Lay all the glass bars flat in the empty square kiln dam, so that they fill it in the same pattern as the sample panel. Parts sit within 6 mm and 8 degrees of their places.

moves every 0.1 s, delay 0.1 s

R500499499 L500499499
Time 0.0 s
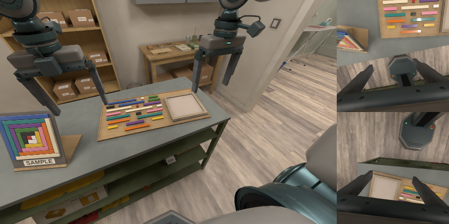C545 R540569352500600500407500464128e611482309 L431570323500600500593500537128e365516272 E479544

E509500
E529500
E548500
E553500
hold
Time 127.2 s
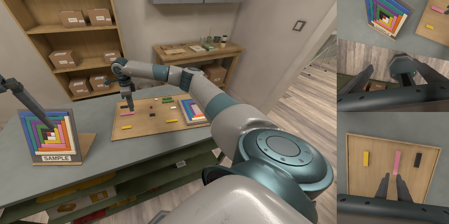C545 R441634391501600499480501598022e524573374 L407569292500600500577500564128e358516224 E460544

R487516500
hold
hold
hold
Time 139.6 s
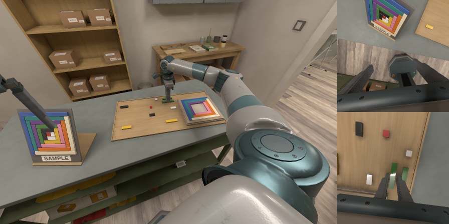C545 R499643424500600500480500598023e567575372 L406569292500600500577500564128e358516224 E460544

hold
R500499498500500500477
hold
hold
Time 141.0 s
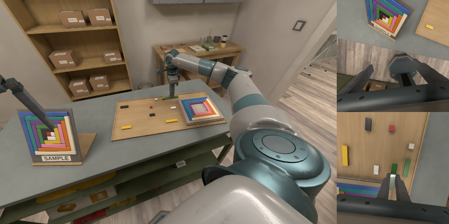C545 R511632421502600502480499598016e579570370 L406569292500600500577500564128e358516224 E460544

R572497479500500495500
R573498479500500495500
R572498478500500495500
R568498480500500496500
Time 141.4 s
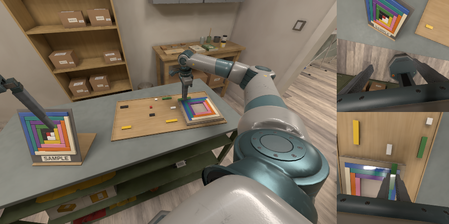C545 R530632416507600502480499598016e592568365 L406569292500600500577500564128e357516224 E460544

R560499482500500496500
R544503487500500498500
R527507491500500500500
R513507495
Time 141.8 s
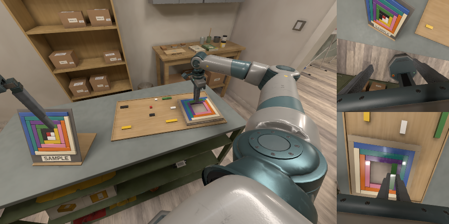C545 R547633411510599502480500598016e606564357 L406569292500600500577500564128e357516224 E460544

hold
hold
hold
hold
R500502499
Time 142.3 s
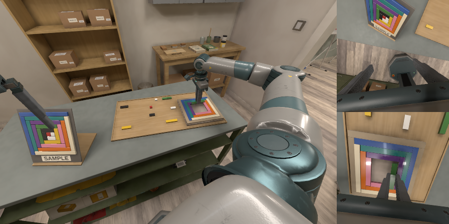C545 R549634410509600502480500598016e609563355 L406569292500600500577500564128e357516224 E460544

R500506500500500501500
R499509500
R499509500499500502500
R498506499
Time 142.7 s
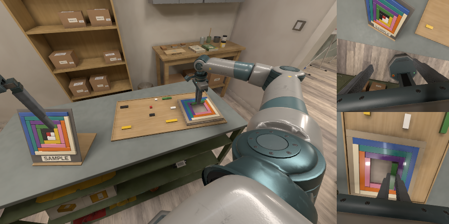C545 R549636411508600502480500598016e609563355 L406569292500600500577500564128e357516224 E460544

R498503499
R498502499500500502500
R498502499500500504500
R499502500500500506500
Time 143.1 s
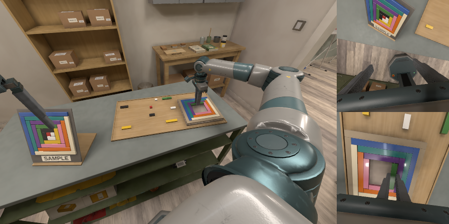C545 R548638411506600501480500598016e609564354 L406569292500600500577500564128e357516224 E460544

R500502501499500507500
R500501502
hold
hold
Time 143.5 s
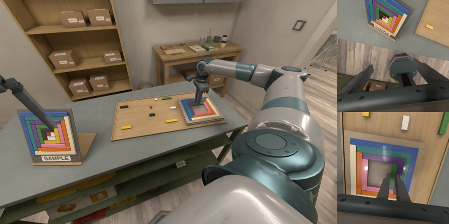C545 R548639412500600500480500598016e610563353 L406569292500600500577500564128e357516224 E460544

R500499499
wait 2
R500499499500500500510
R500499499500500500507
hold
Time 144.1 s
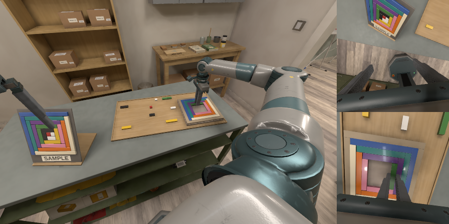C545 R548639412500600500480500598022e610563353 L406569292500600500577500564128e357516224 E460544

hold
hold
hold
R494487501
R486477504
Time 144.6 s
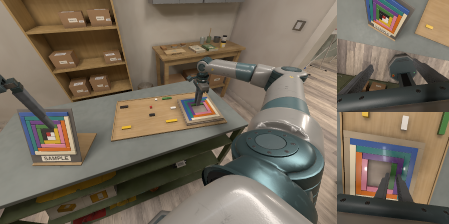C545 R548639412500600500480500598023e610563353 L406569292500600500577500564128e357516224 E460544

R470475511e476501518
R457480516e461506527
R444488522
R437494525
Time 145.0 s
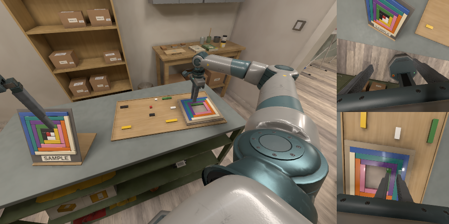C545 R540633415500600500480500598023e605563357 L406569292500600500577500564128e357516224 E460544

R434497526
R432498526
R432498526
R432499526
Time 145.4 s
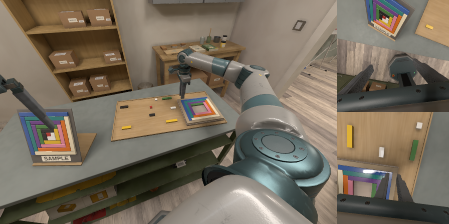C545 R520633423500600499480501598023e587568367 L406569292500600500577500564128e357516224 E460544

R437505524
R444511522
R460518515
R475519510
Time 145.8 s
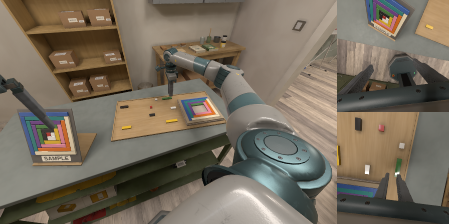C545 R501635431500600499480501598023e567570373 L406569292500600500577500564128e358516224 E460544

R489515504
R496508501
hold
hold
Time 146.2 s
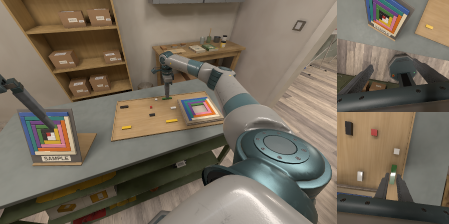C545 R497639433500600500480500598023e559573374 L406569292500600500577500564128e358516224 E460544

hold
hold
R500503498
R500507498500499500500
R500511498
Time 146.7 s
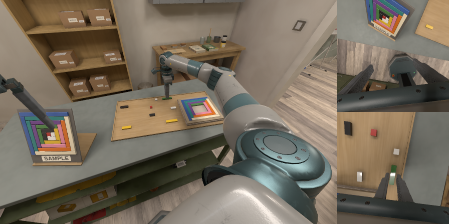C545 R497640433500600500480500598023e559573374 L406569292500600500577500564128e358516224 E460544

R499511498
R500508499
hold
R500501499
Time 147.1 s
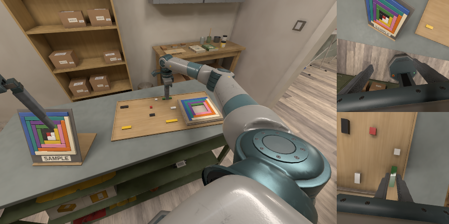C545 R497644433500600500479500598023e559574374 L406569292500600500577500564128e358516224 E460544

R500499498501500500477
hold
hold
hold
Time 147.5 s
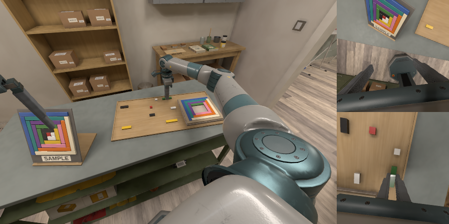C545 R497644433500600500479500598016e559575374 L406569292500600500577500564128e358516224 E460544

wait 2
R500484499
R501471498500501500500
R506463494499508500500
R513465488498516500500
